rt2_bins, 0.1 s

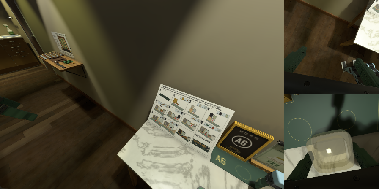R 302 -523 47, 0 0 -100, -49 -87 0, 84. L 343 421 393, 39 -15 -91, -35 -94 1, 110. Base. Camera 165 10 633, 78 9 -62, 12 -99 0

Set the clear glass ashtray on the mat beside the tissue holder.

0 124 109 128 128 128 127 82 128 128 128 128 128 128 0 128 128 128
